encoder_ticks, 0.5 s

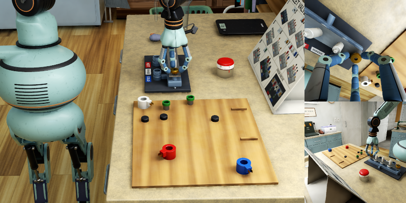R joints 113 40 97 9 45 54, -223 -496 942, 0 -1 -100, -99 -11 0, 34, tips 0 -25 147, 22 13 146, -22 12 146. Torso joints 287. Base. Camera -1763 -421 1697, 87 0 -50, -1 -100 -2
3331,2505,3149,2156,2566,2666,34,0,-25,147,22,13,146,-22,12,146,287,0,0,2048

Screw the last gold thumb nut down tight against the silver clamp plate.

3331,2511,3146,2157,2567,1959,35,0,-25,147,22,13,147,-23,12,147,287,0,0,2048
